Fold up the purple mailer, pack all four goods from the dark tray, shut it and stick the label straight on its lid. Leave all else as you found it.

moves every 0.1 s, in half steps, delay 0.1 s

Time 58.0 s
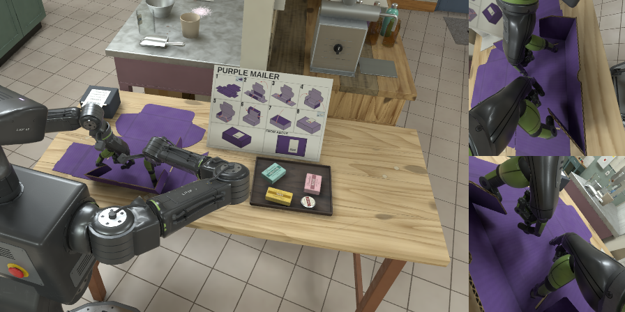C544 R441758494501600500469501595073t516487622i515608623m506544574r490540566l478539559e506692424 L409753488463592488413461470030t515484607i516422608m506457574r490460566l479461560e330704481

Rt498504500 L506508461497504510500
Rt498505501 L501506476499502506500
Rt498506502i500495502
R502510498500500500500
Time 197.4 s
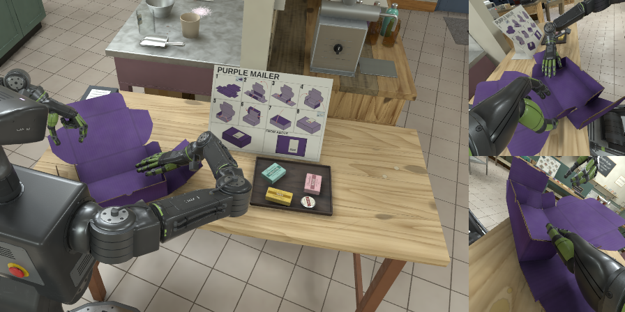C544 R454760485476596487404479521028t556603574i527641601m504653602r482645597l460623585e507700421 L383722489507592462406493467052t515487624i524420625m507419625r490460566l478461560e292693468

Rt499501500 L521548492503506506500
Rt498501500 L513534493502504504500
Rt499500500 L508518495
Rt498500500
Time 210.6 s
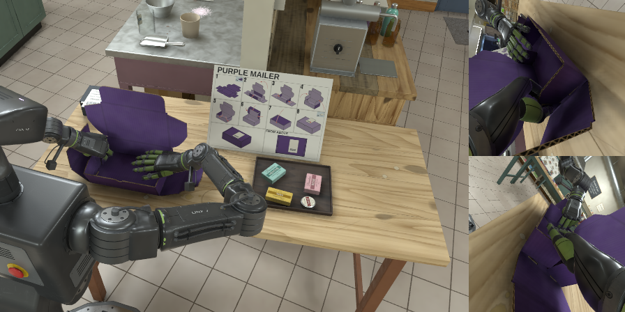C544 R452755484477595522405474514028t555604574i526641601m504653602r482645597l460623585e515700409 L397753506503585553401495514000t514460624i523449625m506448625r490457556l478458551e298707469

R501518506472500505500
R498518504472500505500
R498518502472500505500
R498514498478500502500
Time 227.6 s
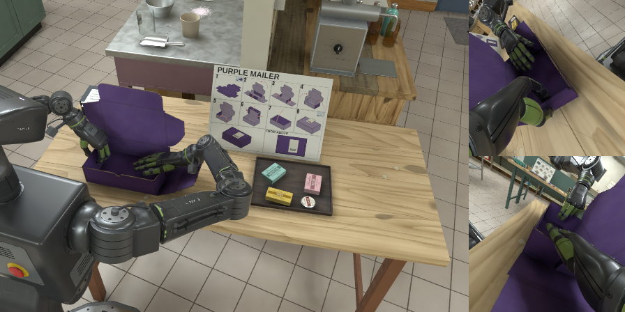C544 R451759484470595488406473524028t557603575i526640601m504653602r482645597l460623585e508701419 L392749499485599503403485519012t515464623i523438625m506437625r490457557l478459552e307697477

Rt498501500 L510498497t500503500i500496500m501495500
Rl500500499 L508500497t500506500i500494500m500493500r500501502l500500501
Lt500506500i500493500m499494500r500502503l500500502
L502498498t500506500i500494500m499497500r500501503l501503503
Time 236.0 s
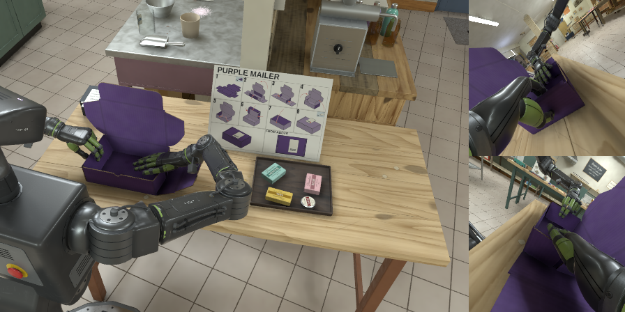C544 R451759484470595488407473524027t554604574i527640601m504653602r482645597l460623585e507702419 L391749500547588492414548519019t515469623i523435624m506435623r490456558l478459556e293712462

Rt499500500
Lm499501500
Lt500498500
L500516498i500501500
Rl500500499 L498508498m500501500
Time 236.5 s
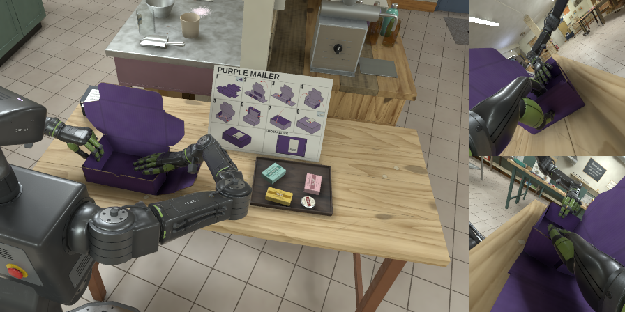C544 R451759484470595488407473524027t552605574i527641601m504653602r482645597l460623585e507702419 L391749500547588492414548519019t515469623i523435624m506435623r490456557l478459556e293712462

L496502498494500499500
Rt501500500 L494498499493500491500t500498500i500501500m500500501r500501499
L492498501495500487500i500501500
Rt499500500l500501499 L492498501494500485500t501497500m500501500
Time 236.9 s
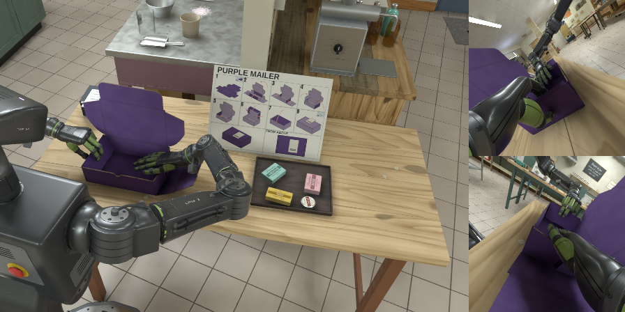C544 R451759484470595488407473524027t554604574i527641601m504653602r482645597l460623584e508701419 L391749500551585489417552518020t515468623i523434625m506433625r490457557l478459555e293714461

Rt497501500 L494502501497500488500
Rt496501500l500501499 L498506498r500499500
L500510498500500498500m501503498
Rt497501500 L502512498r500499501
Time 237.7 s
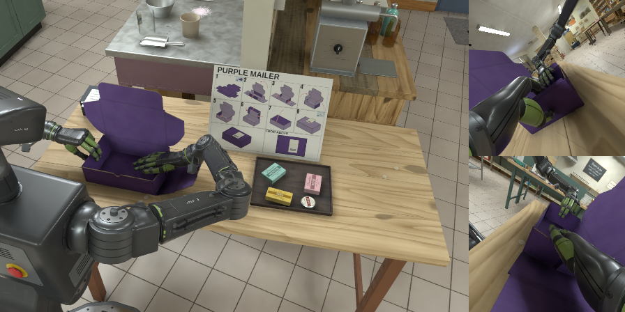C544 R451759484470595488407473524026t549606574i527641601m504653602r482645597l460624583e508702419 L390750500557581489421558518018t516467623i523434625m507434624r490457557l478459556e293717460

Rl500500501 Li500503499
Lt500514501i501491500m499491500r500501503l500501501
Rl500499502 Lt500517501i501485500m499486501r500502505l500500502
Li501483500m499484501r500503508
Rl500498502 Lt500509501i500488500m500488501r500502508l500500502
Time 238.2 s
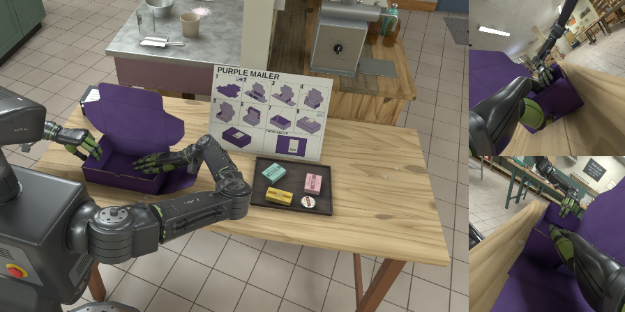C544 R451759484470595488407473524026t549606575i527641601m504653602r482645597l460624585e508702419 L390750500557581489420558518042t515480624i524423625m506423625r490458561l478460557e293717460

L504506496i500493500m500493500r500501507
Rt501500500 Lm500497500r499499506
L506504495m500501500l501501501
Rl500501499 Li500502500m500503500l501501501
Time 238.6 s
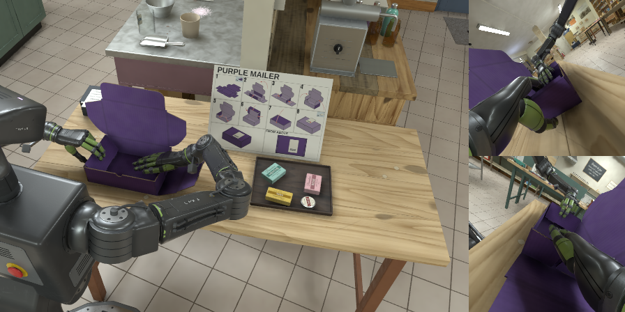C544 R451759484470595489407473524026t550606575i527641600m504653602r482645597l460622586e508701419 L390751500557582489420558517059t515486625i524412625m506412625r490460568l478460558e293717459

Rt502499499 Li500504501m500505500r500500502
Rt503499499 Li500505501m500506500
Rt502499500 Li500505501m501506500
Rt502499500 Li500505500m501506500
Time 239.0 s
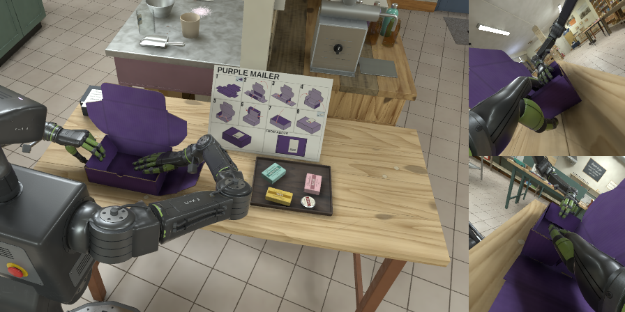C544 R451759485470595489407473524027t552605574i527641600m504653602r482645597l460623585e508701419 L390751500557582488420558517056t515486625i524415625m506416625r490461570l479461559e294717460

Li500504500r501500500
Rt500500501 Li500504500m500505500r501500499
Rt500500501
Rt499500500 L504500498i500501500m500502500r500499497
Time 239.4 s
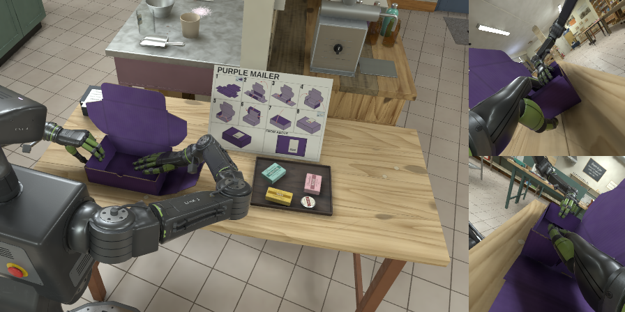C544 R451759484470595489407473524027t553604574i527641600m504653602r482645597l460623585e508701419 L390751500557582488420558517052t515486625i524419626m507419626r490461569l479461559e294717460

Rt497501500 L504494498501500506500t500490499i499505500m500505499r500499496l500500499
Rt497501500 L506488497501500510500t501478496i499511499m499510498r500500496l500500497
Rt497501500l501500500 L508482497504502516500t502470493i499515498m499515496r500500497l501500497
L512482497504502518500t500506501i501500500m500501500r499499501l500500501e502466522
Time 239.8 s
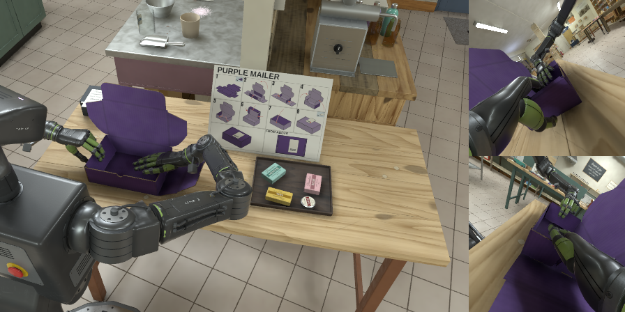C544 R451759484470595489407473524027t551605574i527641600m504653602r482645597l460623585e508701419 L391750499553584489418554518033t516472623i523425625m506425625r491461564l479461558e293714461

L514486497504500520500i501495500m501496501r499499502l500500502e507468523
L512492497504498522500t499522504i501492501m501492502
L510498495504500518500t499509500i500496500m500495501l500500501
Rl499500500 L508504497503500510500i500499500r500499501
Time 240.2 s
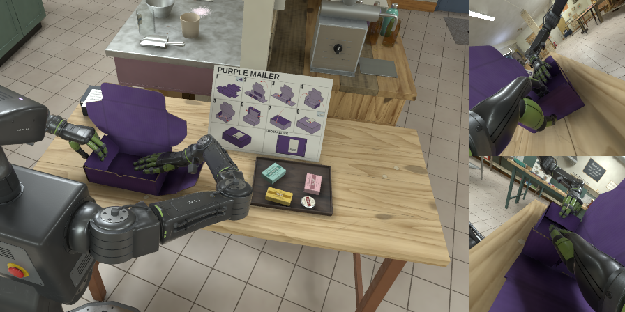C544 R451759484470595489407473524026t549606574i527641600m504653602r482645597l461623585e508702419 L393748499540591492411540519046t515483625i524422625m507422625r490460565l479461559e295709465

L506512497i500501500
L502518498500500502500m500501500r500499502
L500522498i499502500m500502500
L500526498i499502500
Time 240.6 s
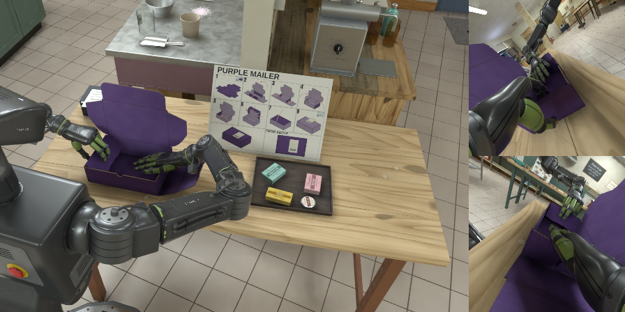C544 R451759484470595489407473524026t549606574i527641600m504653602r482645597l460623585e508702419 L394748499538592494410538520048t515484624i524421626m506421626r490459564l479461559e295709466

L500530498i499502500
L500532496i500502500
Lm500501500r500502504
hold
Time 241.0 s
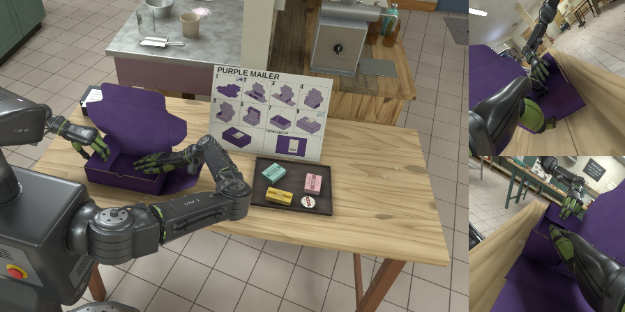C544 R451759484470595488407473524026t549606574i527641600m504653602r482645597l460623585e508702419 L394749499538592495410538520047t515484624i523423626m506422626r490458563l478461559e295709465

Lr501502505
hold
Rl500500499 L498532496t500492501m500509500r500501504
Rt500501499 Lt500489501m500512500r500501503
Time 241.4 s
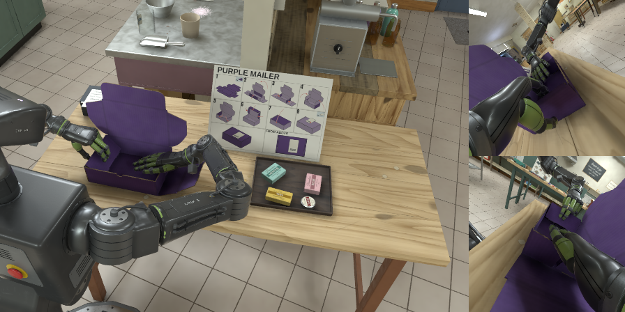C544 R451759484470595488407473524026t549606574i527641600m504653602r482645597l460623585e508702419 L395749499538592496410538520045t515483624i524423626m506424626r490459564l478461559e295709465

Lt500488500m500505500r500501502
Rl500499501 Lt501497498i500504499m500502498
Rt501499500l500499501 Lt502487495i499511498m500506496r500501500l500500498
Rt502499501 Lt503473489i498517496m499514494r500500498l501500497
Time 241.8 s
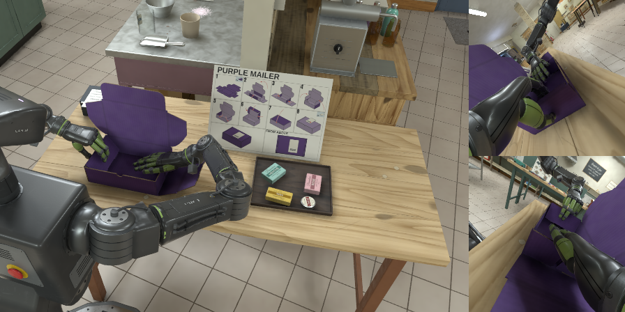C544 R451759484470595489407473524026t550606573i527641600m504653602r482645597l460622585e508702419 L395749499538592496410538521030t515474623i523428625m506430625r490459563l478461559e295709466

Ri500500499 Lt504467486i498518495m499517493r500499498
Rt500500501 Lm499512495r500499498l501499497
Rt501499500 L498528496t504465485i499512497m500512496r500500499
Rt501499500i500504495 L498528496i500509498m500510497r500501499l500499498
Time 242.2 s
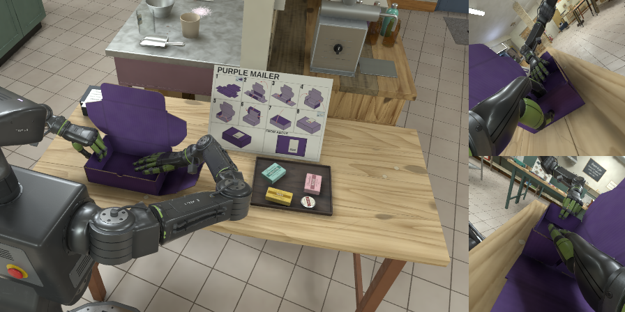C544 R451759484470595488407473524025t552605574i526639603m504653602r482645597l460622585e508702419 L394749499537593496410537521010t516468622i522444621m506443620r489454561l479460555e296709466

Rl501500500 L496528496t504469487m500508498r500501499l500500498
Rt502499501 Lt503476491i500503500m500504499l500500498
L498528496t502484495i500499501m500501501r500501499l500499498
Rt500500501l500501500 Lt501491498i500496502m500498502l500499498
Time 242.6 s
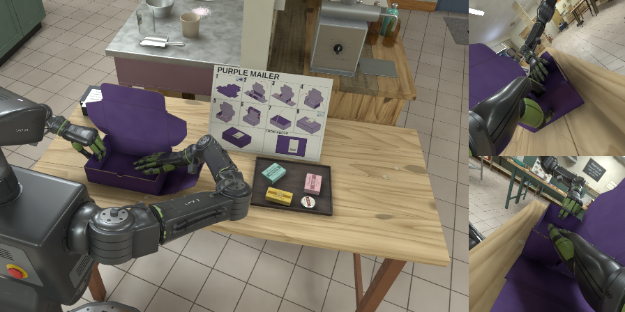C544 R451759484470595488407473524027t554604575i526640601m504653602r482645597l461622586e508702419 L394749499537593496410537521008t516467622i522444623m506444622r489453561l479460553e295709466

Rt498500500 Lt500495499i501495501m500496501
Rt498500500 Lt500498500i501494501m500496501l500499498
Rt499500500l499501500 Lt500500501i501495501m500496501l500499499
Lt500501500i500496501r500503500l500500501
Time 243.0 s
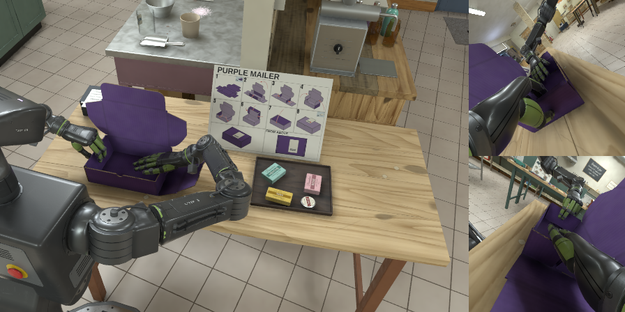C544 R451759484470595488407473524027t552604575i526640601m504653602r482645597l461623585e508702419 L394749499537593495410538521017t515469623i523437624m506438624r489453560l478458551e295709465

Rt500500499 Lt500501500m500499501r501504501l500501502
Rt499501499 Ll500501503
Lt500498500m500501500r501504501
Rl500501498 Lt500493499i500502500m500503499
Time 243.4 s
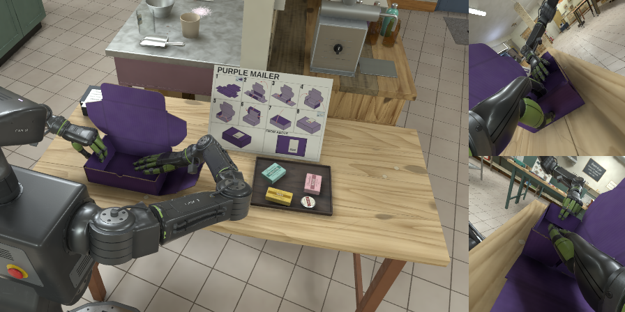C544 R451759484470595488407473524026t552605574i526640601m504653602r482645597l460622586e508702419 L394749499538592495410538521021t515471624i523435625m506436625r490455560l478460554e295709465

Lt501489497i500504499m500505498r500502500l501499499
Rl499502497 Lt501488497r500501499
L496532496t502477492i499509497m499510496
Rt499500501 L496534496t504465484i498515494m499516492l500500499
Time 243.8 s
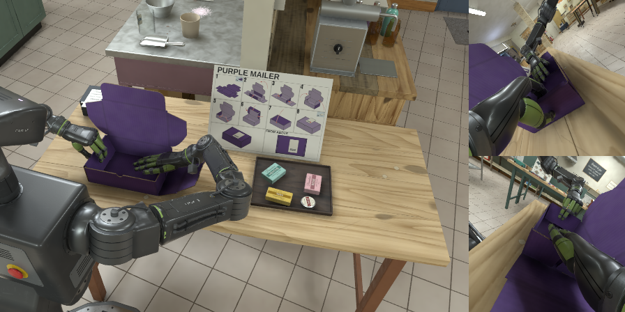C544 R451759484470595488407473524026t552605574i526640601m504653602r482645597l460622587e508702419 L394749499537593495410538521017t515470624i523438624m506439624r489455559l479459553e295709466

Rl500502496 L496534496t504463482i498515494m499516492
Rl500502496 L496536496t505462482i498513496m499513494r500501499l500500499
Rt498500500l500502496 L496536496r500501499
Rt499500500l500502495 L496536496i499509497l500499499
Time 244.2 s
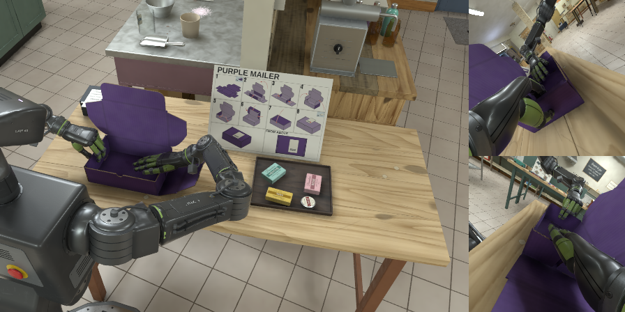C544 R451759484470595488407473524026t551605574i526641601m504653602r482645597l460622586e508702419 L394750500537593496410537522005t515466623i522446622m505446622r489453561l479459552e295709466

Rt499500500 L496536496m500510495r500501499
Rt498501500l500499498
Rl499503495 Lt505465482
Rl500501498 L498536496i498510495m501511494r500502499
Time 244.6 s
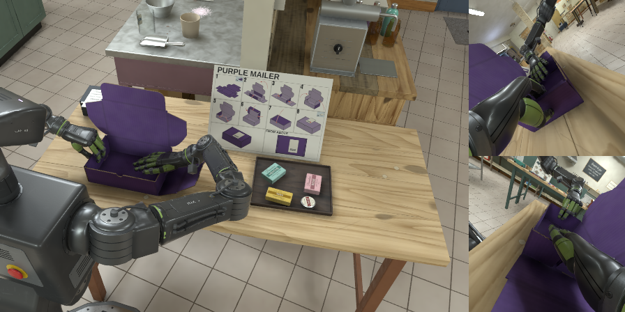C544 R451759484470595488407473524026t549606574i526641601m504653602r482645597l460623582e508702419 L393750500537593496410537521005t515465623i523446623m505445622r489452562l478458551e295709465

Rt500500501l500501499
Rt501499500
Rt503498500l500499502
Rt501499500l500499502
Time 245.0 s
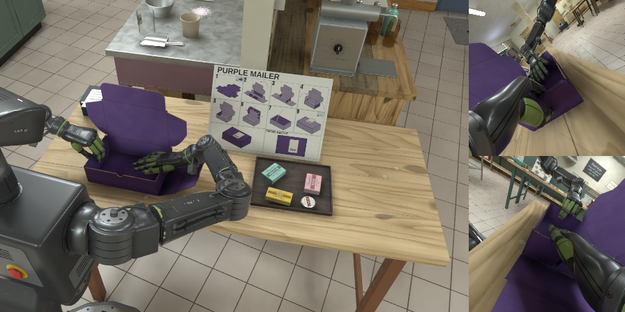C544 R451759484470595489407473524026t550605574i526641601m504653602r482645597l460624581e508702419 L393750500537593496410537521005t516464622i522445623m508445623r488452562l478458551e295710465

Rt501500500l500499502 L499526494493500509500
Rl500499502 L501520494494500517500
Rt498501500 L501514494497500524500
Rt499500500l500499502 L501508494499500530500
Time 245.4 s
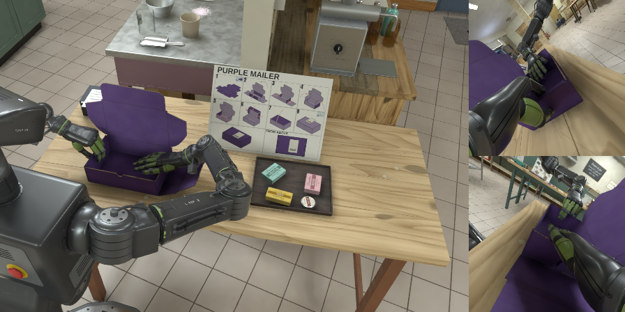C544 R451759484470595488407473524026t551605574i526641601m504653602r482645597l460623584e508702419 L393750500528596497407528521004t516463622i523444623m508444623r489453561l478458551e296707467

L501504494500500534500t505464482i498515494m497516492r501501499
L501502494502498534500e527466527
Rt499500500 L501500494504500534500t504466482i497516493r501501499
Rt499501500l500500501 L501500494504500534500
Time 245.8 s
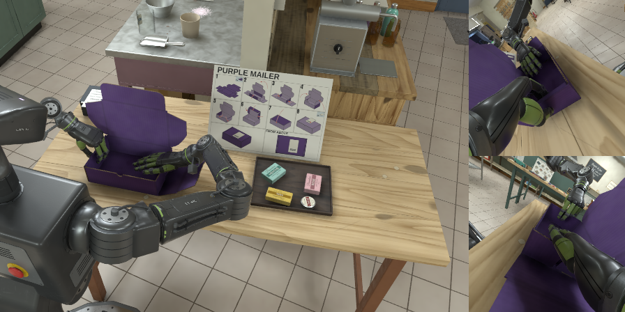C544 R451759484470595489407473524026t550605574i526641601m504653602r482645597l460623585e508702419 L393750499505600500402505521003t515463623i523444623m505444623r490454559l478458551e302700473

Rt498501500 L502498496503500528500
Rt499501500 L500498498504500522500
Rt501499500l500499501 Lt506464480r500501499
Rt503499500l500498502
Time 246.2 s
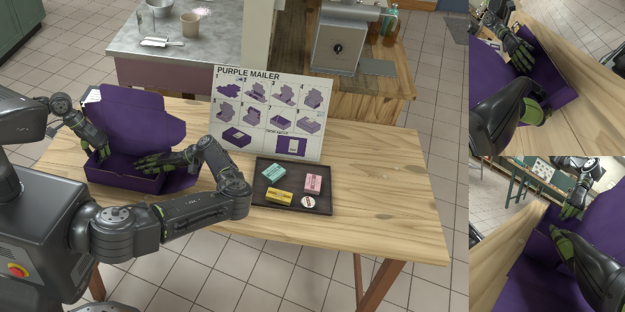C544 R451759484470595489407473524026t550606574i526641600m504653602r482645597l460622586e508701419 L393750499489599502403489521003t514463623i520445623m504445623r490455558l478458551e307697476

L498498498500500502500
Rt504498500l500501499 Li500514494r500501498
Rl500501499
Rl500501499
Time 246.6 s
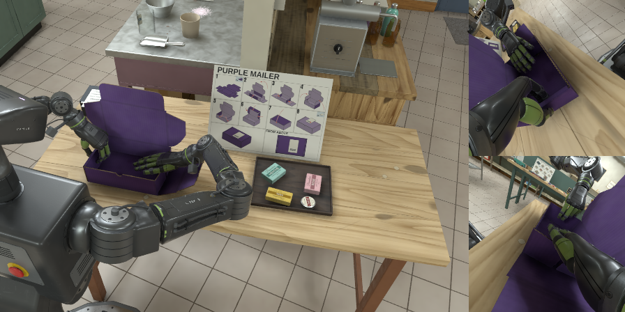C544 R451759484470595489407473524027t553604574i526641600m504653602r482645597l460622586e508701419 L393750499489599502403488522003t515463623i522445623m504445622r490456556l478458551e307697476

Rt503499500l500501499 L498502500500498500500
R500500498t503499500 L498504500500498498500
R502486498t502500500l500501499 L498506500500498496500
R504468498t500501500l500500499 L498510500500500496500
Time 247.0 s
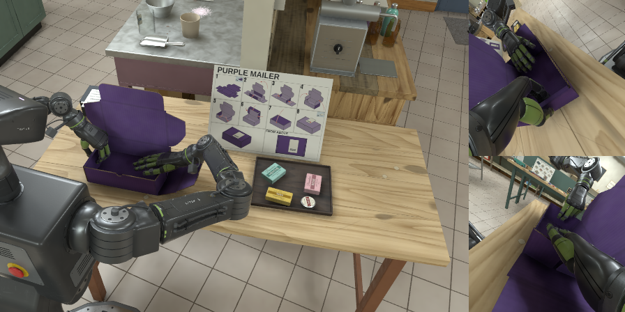C544 R451759484470595488407474524029t556603574i526641600m504653602r482645597l460623585e508701419 L393750499491600502403490521003t515464623i522446623m505446622r490457556l478458551e306697476

R516446496t498501500l500501498 L498510500500500498500t505463479m500514493
R531430493t499501500
R557424488502500502500t501500500l500501499e525460473 Lt504463479m499513494
R577426486507502505500t499500500l500501498 Lm496512494
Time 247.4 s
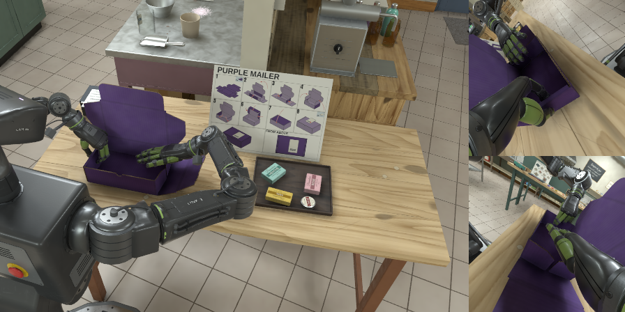C544 R458745483470595489407473524028t556604574i526641600m504653602r482645597l460622586e512695415 L393750499492600502403492521003t516464623i522446623m508445623r490457556l478458551e306698476

R593432484515502508500t501500500l500501499
R601436485519502510500t499500500l500501498 Lm500514493
R597440488521502512500
R587444489521502512500e515486468 L498508498m498513494
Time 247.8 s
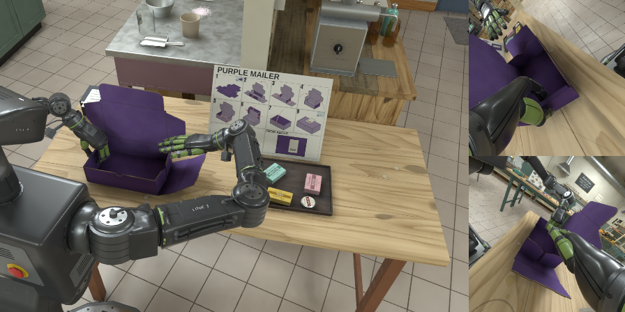C544 R479731480462593503410463521029t557603574i526641600m504653602r482645597l461622587e518691405 L393750499492600502403492521003t516464623i522446623m509445623r490457556l478458551e306698476

R565458491515502508500
R542470496511502505500t498501500l499502498
R518486498t499500500
R504494498t501500500
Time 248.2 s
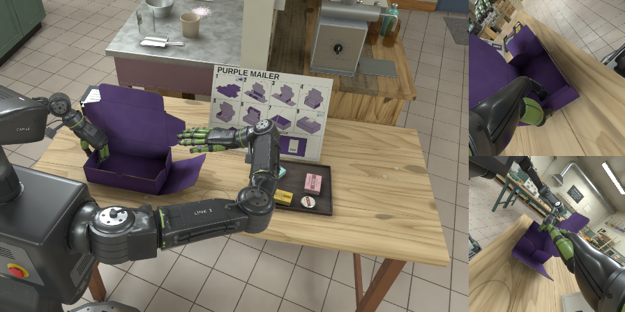C544 R489724480458590511412457518028t555604574i526641600m504653602r482645597l460623586e519690402 L393750499492600502402492520003t516464623i522446623m509445623r490457556l478458551e306697476

Rt501500500l500502498
R498498500
hold
Rt501500500
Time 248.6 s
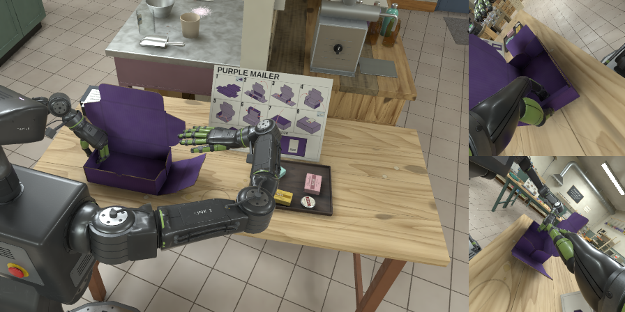C544 R489724480458590511412457518028t556604574i526641600m504653602r482645597l460624585e519690402 L393750499492600502402492520003t516464623i522446623m509445623r490457556l478458551e306697476

R498498498t509493503i500499501m500498501r500499501
Rt521472517i499488511m501488510r500484513l500497503
Rt516443535i498475519m502476517r504432521l505463520
Rt486418545i498474518m502463519r507402490l514426506
Rt442409534i499479512m501465514r507417456l518422474
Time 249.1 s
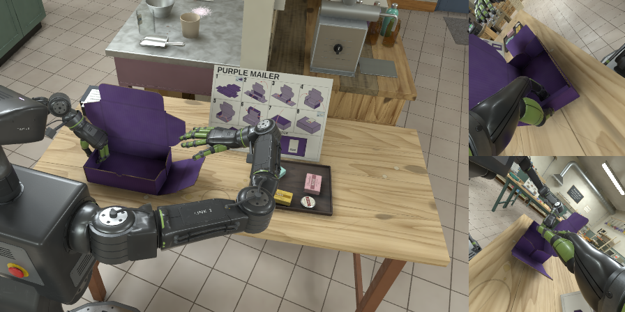C544 R489724480458590511412457518046t577567598i524621617m505636615r484603619l463604601e519690402 L393750499492600502402492520003t516464623i522446623m509445623r490457556l478458551e306697476

Rt446436517l509453457
Rt464465501m500490502 Lt504462478i498513495
Rt489487497r500499493l504500490
Rt492504500i500495501m500494500r500500496l502500496
